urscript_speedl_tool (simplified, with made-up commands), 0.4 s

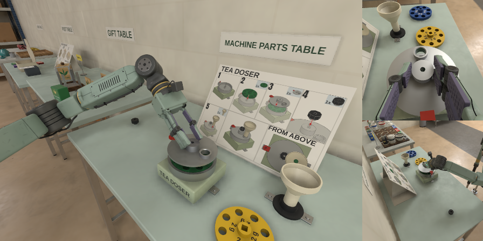R 23 288 415, 50 63 -60, -78 1 -63, 39. Camera 425, -1 49 87, 100 1 0

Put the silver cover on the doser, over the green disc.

speedl(in_tool([-0.018, -0.001, 0.013, 0.00, 0.00, 0.00]), a=5)
rq_move(198)
